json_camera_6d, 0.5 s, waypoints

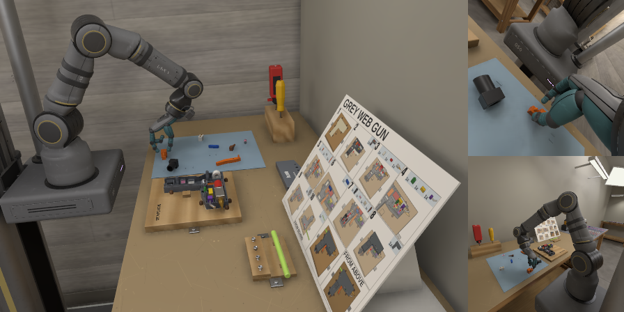R -222 -23 1266, 6 91 42, -99 11 -9, 12, tips 13 22 105, 13 57 105, 6 36 62. Base. Camera 535, -6 -91 -42
{"arm": {"position": [-0.222, -0.023, 1.266], "rotation": [0.128, 0.407, -0.904, -0.990, 0.108, -0.092], "gripper": 0.012, "thumb": [0.013, 0.022, 0.105], "index": [0.013, 0.057, 0.105], "middle": [0.006, 0.036, 0.062]}, "base": [0.000, 0.000, 0.000]}

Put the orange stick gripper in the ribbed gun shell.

{"arm": {"position": [-0.221, -0.004, 1.275], "rotation": [0.127, 0.407, -0.904, -0.990, 0.107, -0.091], "gripper": 0.012, "thumb": [0.013, 0.022, 0.105], "index": [0.012, 0.056, 0.105], "middle": [0.006, 0.036, 0.063]}, "base": [0.000, 0.000, 0.000]}
